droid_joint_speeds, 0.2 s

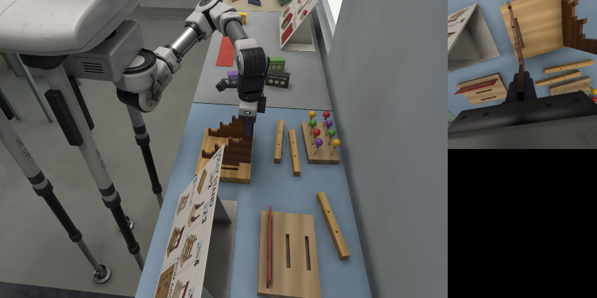R joints -66 109 72 131 65 90 -68, 575 -26 231, 1 -1 -100, -1 100 -1, 8. Torso joints 680. Base. Camera 632 -722 856, -13 69 -71, 98 18 -1

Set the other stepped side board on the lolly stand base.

[-0.14, -0.03, 0.10, 0.17, 0.13, -0.10, -0.19, 1.00, 0.000, 0.000, 0.000, 0.00]
